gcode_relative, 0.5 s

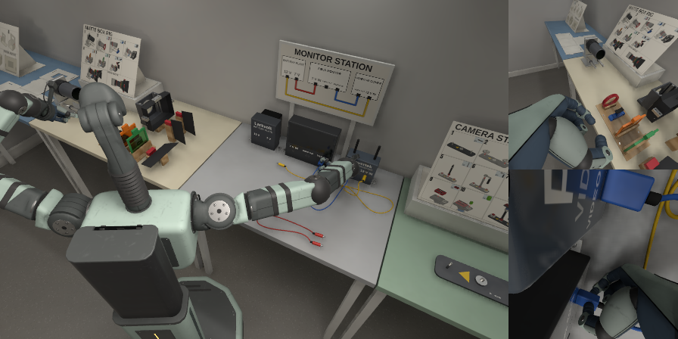R 480 -616 43, 90 43 -10, -13 5 -99, 2, tips 13 28 90, 15 47 92, 5 38 52, -9 37 47. L 471 333 315, 44 -60 -67, -54 -77 33, 11, tips 15 -23 91, 15 -56 92, 5 -37 62, -8 -33 56. Base. Camera -449 -289 955, 70 -3 -71, -3 -100 1

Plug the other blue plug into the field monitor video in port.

T1 G91 G1 X4.3 Y-2.7 Z0.9 A0.0 B0.0 C0.0 S0.3
T1 M100 (thumb) -1.3 0.0 -0.5
T1 M100 (index) 0.5 -1.1 -1.3
T2 G91 G1 X-0.2 Y0.4 Z-0.1 A0.0 B0.0 C0.0 S11.3
